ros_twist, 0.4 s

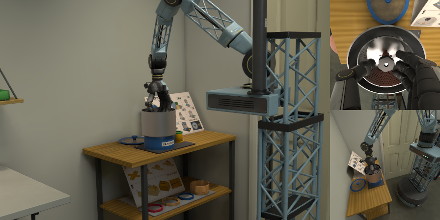R 704 -19 206, 1 -1 -100, -7 -100 1, 57, tips 0 -39 176, 30 37 178, 0 41 178, -30 36 178. Camera -914 1640 569, 68 -72 -15, -73 -68 -2

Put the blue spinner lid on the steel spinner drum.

twist: {linear: {x: 0.002, y: 0.004, z: 0.054}, angular: {x: 0.03, y: 0.00, z: -0.02}}
gripper: {position: 0.051}
thumb: {thumb_x: 0.000, thumb_y: 0.003, thumb_z: -0.001}
index: {index_x: 0.000, index_y: 0.000, index_z: 0.000}
middle: {middle_x: 0.000, middle_y: -0.010, middle_z: 0.000}
ring: {ring_x: 0.000, ring_y: 0.000, ring_z: 0.000}
